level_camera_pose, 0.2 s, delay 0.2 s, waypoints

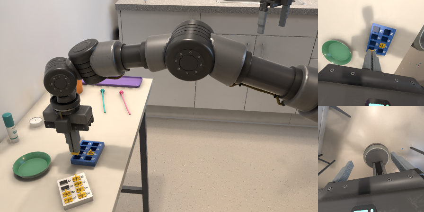R 377 314 1008, 0 100 0, 79 0 62, 110. L -228 519 631, 0 100 0, 99 0 -14, 2. Camera 572, 0 53 85, 100 1 0
R594579502500600500579500562110 L443630408500600500599500486002

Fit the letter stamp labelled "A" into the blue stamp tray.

R594578502 L443630408500600500599500485000
